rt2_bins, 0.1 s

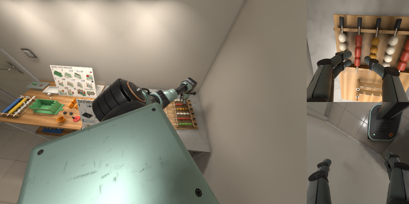R 224 -277 985, -3 -12 -99, -7 99 -12, 126, tips 0 -75 146, 12 74 147, -12 74 147. L 555 478 935, 3 8 -100, -40 -91 -9, 29, tips 0 24 146, 12 -23 147, -12 -23 147. Base. Head 66 52. Camera 83 69 1669, 25 56 -79, 91 -41 0

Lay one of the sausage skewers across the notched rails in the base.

0 128 128 128 128 128 128 0 128 128 128 128 128 128 128 128 128 128 129 121 128 128 128 196 128 128 128 128 128 128 128 128 128 128 128 128 128 128
